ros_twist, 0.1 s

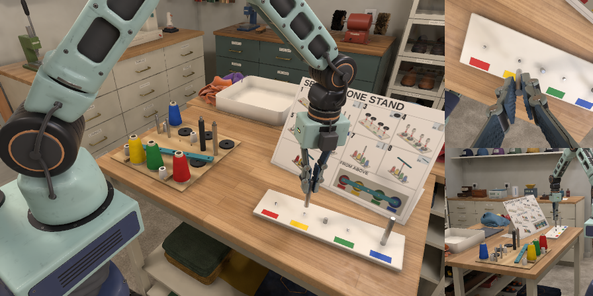R 428 -320 132, 0 1 -100, 67 -74 -1, 11. Base. Camera -137 -479 597, 67 50 -54, 58 -81 -3

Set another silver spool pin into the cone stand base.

twist: {linear: {x: 0.043, y: -0.249, z: -0.025}, angular: {x: 0.00, y: 0.00, z: 1.81}}
gripper: {position: 0.000}
cmd_vel: {linear: {x: 0.000, y: 0.000}, angular: {z: 0.00}}
